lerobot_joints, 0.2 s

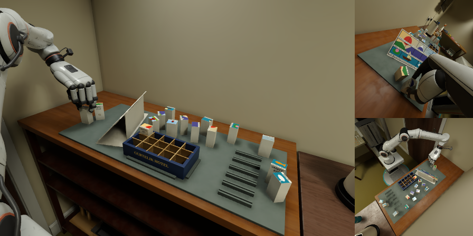R joints -50 48 53 -74 128 83, 557 409 83, 0 0 -100, 17 -98 0, 19, tips 22 38 176, 22 95 178, 9 62 105, -14 57 93, -30 56 84. Torso joints 412. Base. Camera 80 -277 436, 79 40 -46, 47 -88 5
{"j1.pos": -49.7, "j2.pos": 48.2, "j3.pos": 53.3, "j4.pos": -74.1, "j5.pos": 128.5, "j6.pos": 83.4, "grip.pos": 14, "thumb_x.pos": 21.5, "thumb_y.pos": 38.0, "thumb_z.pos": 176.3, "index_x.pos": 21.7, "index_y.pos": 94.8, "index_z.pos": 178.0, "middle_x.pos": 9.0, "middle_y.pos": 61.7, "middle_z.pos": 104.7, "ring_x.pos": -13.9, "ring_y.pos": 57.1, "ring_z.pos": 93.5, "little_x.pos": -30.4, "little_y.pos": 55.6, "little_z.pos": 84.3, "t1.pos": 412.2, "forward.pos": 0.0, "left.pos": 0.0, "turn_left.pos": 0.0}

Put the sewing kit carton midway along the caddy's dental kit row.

{"j1.pos": -49.7, "j2.pos": 48.1, "j3.pos": 52.9, "j4.pos": -74.6, "j5.pos": 129.1, "j6.pos": 82.7, "grip.pos": 2, "thumb_x.pos": 22.5, "thumb_y.pos": 47.6, "thumb_z.pos": 174.4, "index_x.pos": 22.8, "index_y.pos": 85.4, "index_z.pos": 176.1, "middle_x.pos": 9.0, "middle_y.pos": 61.2, "middle_z.pos": 99.5, "ring_x.pos": -13.9, "ring_y.pos": 57.1, "ring_z.pos": 89.9, "little_x.pos": -29.5, "little_y.pos": 56.6, "little_z.pos": 80.8, "t1.pos": 412.3, "forward.pos": 0.0, "left.pos": -0.1, "turn_left.pos": 0.0}
